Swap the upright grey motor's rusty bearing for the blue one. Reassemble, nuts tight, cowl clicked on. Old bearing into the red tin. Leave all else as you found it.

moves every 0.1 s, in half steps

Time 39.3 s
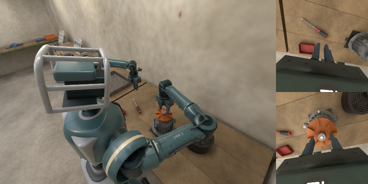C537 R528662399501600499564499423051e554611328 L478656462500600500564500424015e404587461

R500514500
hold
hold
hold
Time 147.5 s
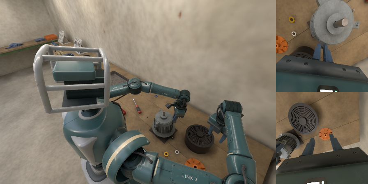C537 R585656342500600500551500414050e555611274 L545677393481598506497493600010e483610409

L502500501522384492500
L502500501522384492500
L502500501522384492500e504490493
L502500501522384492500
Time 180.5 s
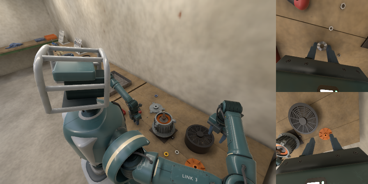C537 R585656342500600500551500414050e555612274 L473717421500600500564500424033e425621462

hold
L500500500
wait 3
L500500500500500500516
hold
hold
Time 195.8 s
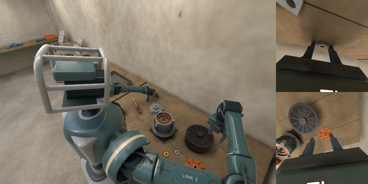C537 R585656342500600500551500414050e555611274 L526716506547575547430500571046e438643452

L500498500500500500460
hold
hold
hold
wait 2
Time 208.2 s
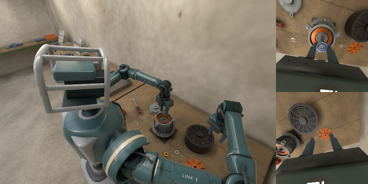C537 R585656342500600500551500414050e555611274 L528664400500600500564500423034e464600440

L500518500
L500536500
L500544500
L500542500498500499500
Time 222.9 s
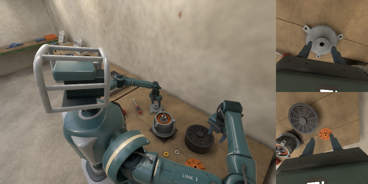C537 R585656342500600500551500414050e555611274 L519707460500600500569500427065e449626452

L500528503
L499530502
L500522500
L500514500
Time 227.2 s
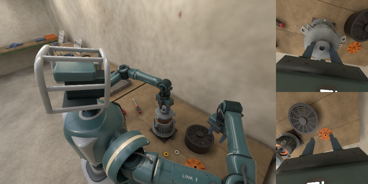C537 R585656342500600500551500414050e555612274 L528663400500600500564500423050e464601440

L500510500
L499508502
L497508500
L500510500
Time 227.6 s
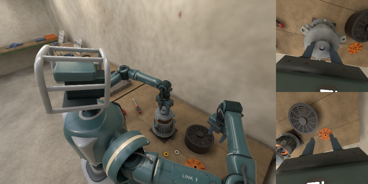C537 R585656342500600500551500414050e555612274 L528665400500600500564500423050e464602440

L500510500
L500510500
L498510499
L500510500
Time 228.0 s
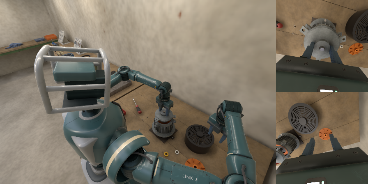C537 R585656342500600500551500414050e555612274 L528667400500600500564500423050e465604440

L500508500
L500508500
L500508500
L500510500
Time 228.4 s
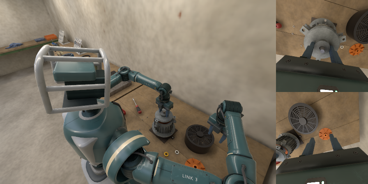C537 R585656342500600500551500414050e555612274 L528670400500600500564500423050e465605440

L500510500
L500510500e500498500
L500508500
L500508500
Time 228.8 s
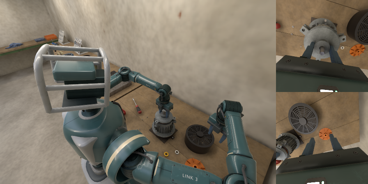C537 R585656342500600500551500414050e555611274 L528672400500600500564500423050e465605440

L498510499
L500510500
L500510500
L500508500
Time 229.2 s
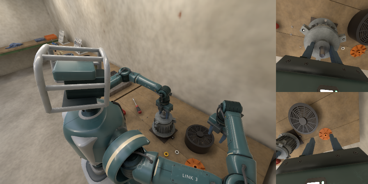C537 R585656342500600500551500414050e555611274 L528675400500600500564500423050e465606440

L500508500
L500510500
L500510500
L500512500
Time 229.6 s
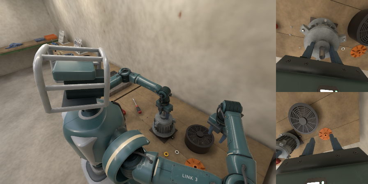C537 R585656342500600500551500414050e555611274 L528676400500600500564500423050e465607440

L500498500
hold
hold
hold
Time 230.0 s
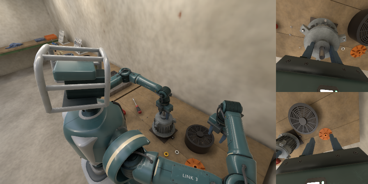C537 R585656342500600500551500414050e555611274 L528676400500600500564500423050e465607440

hold
hold
L500500500500500500510
hold
hold
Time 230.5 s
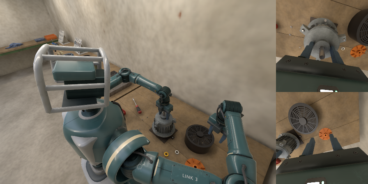C537 R585656342500600500551500414050e555611274 L528676400500600500564500423060e465607440

hold
L500492500
L498472499
L498448499
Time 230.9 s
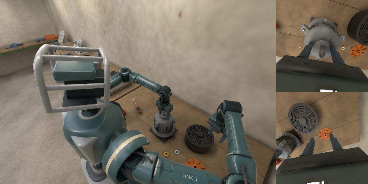C537 R585656342500600500551500414050e555611274 L528674400500600500564500423060e465606440

L500432500
L499416502
L496396505
L489382509
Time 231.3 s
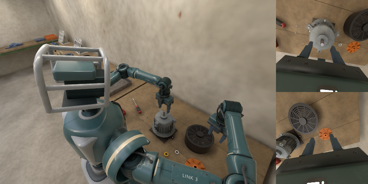C537 R585656342500600500551500414050e555611274 L527656400500600500564500423060e463597440

L479382522
L466408537
L454454555
L445506566
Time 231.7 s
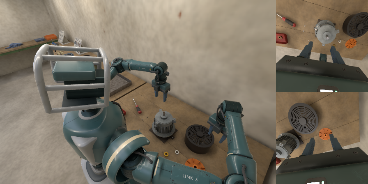C537 R585656342500600500551500414050e555611274 L521637407501600500564500423060e456589445

L439554572e432524555
L442586569e432538553
L448602561e439546545
L455610554
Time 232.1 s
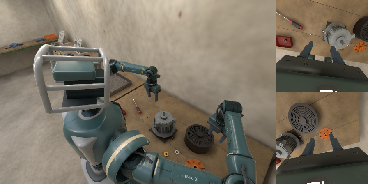C537 R585656342500600500551500414050e555611274 L509653421500600500564500423060e442596456

L462616549
L467620543
L469622537500498500500
L473624532
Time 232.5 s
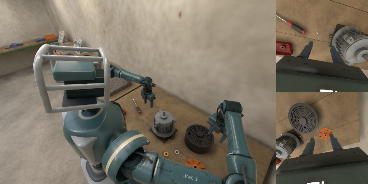C537 R585656342500600500551500414050e555611274 L501678431500600500564500423060e434609460

L478626526
L485624521
L491616514e505550494
L495594506
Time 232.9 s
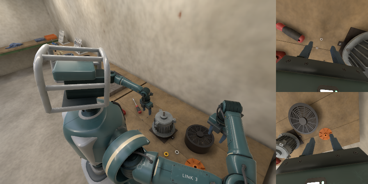C537 R585656342500600500551500414050e555611274 L498703435500600500564500424060e432621460

L497554503
L500524503
L502510501
L500508500
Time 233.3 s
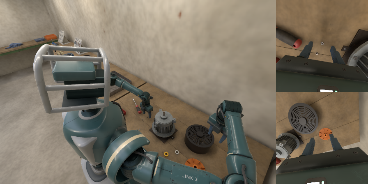C537 R585656342500600500551500414050e555611274 L497711435500600500564500424060e433625460

L500504500
L500502500
hold
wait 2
L501508498500500500460
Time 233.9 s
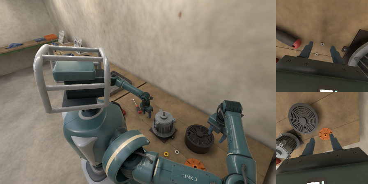C537 R585656342500600500551500414050e555611274 L497712435500600500564500424060e433625459

L501516498500498500460
L500520497500498500463
L498518499
L500514500
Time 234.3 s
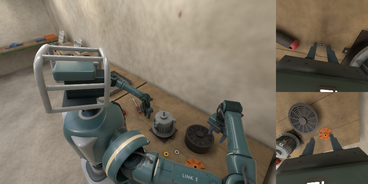C537 R585656342500600500551500414050e555611274 L497716435500600500565500424029e434627459

L500510500
L500506500
hold
hold
hold
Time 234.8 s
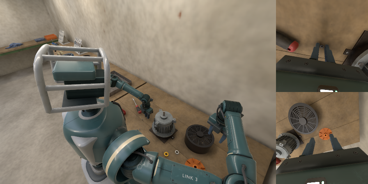C537 R585656342500600500551500414050e555611274 L497717435500600500565500424019e434628459

hold
L500500500500500500482
hold
hold
hold
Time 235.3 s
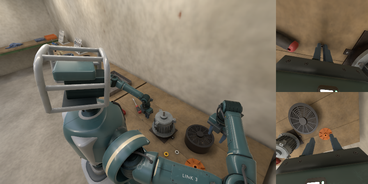C537 R585656342500600500551500414050e555611274 L497717435500600500565500424009e434628459

L500494500
L500482500
L500468500500486500500
L500454500499460502500
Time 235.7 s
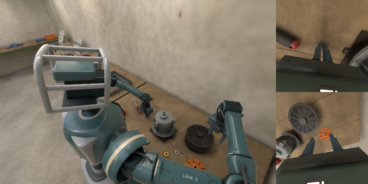C537 R585656342500600500551500414050e555611274 L497715435500600500566500425009e434626459

L500444500497436500500
L501438498497424500500
L501434498500416500500
L503434497499410502500
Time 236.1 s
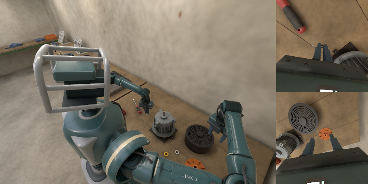C537 R585656342500600500551500414050e555611274 L498701435500600500595500469009e431621461

L504434498499404502500e496468505
L505434497499400502500
L505434497500396500500
L505436494498390499500
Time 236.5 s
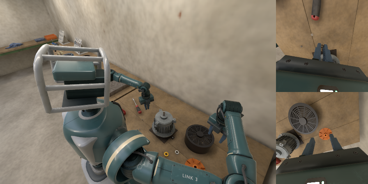C537 R585656342500600500551500414050e555611274 L499687434500600500592500539009e430616461

L508436494497386500500
L511436493499386502500
Re501500498 L513436490499384502500e514468496
L515436489500382500500e515466494
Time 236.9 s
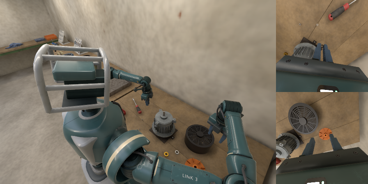C537 R585656342500600500551500414050e555611274 L501674433500600500534500594009e432610461

L520438486498382499500e519470493
L524444484497384500500e525470489
L531452482497384500500
L535462477499386502500
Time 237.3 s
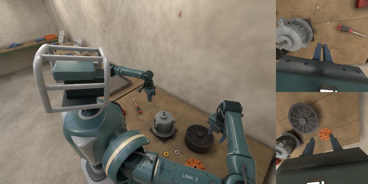C537 R585656342500600500551500414050e555612274 L506662430500600500453500588009e436604459

L538476474500388500500
L540490474500392500500
L543508474500396500500
L544522472498400499500
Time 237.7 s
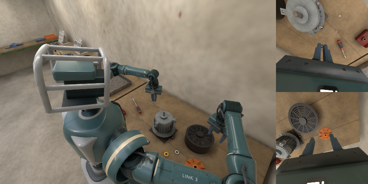C537 R585656342500600500551500414050e555612274 L513659425500600501408500538009e446602455

L543534471498406499500
L540542474498412499500
L532544480497420500500
L522542487497426500500
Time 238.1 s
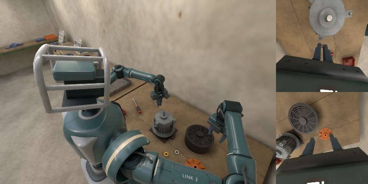C537 R585656342500600500551500414050e555612274 L522667419499600500406500467009e454605450

L512536492500446500500
L505532497501472498500
L501524498
L500516500
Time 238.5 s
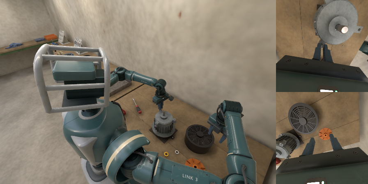C537 R585656342500600500551500414050e555612274 L524674418500600500417500444009e456609448

L500508500
hold
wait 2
L500504500
L500510500
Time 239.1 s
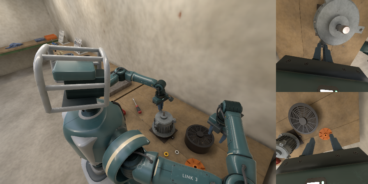C537 R585656342500600500551500414050e555612274 L524675418500600500417500445009e456609448

L500512500
L500512500
L500500500
hold
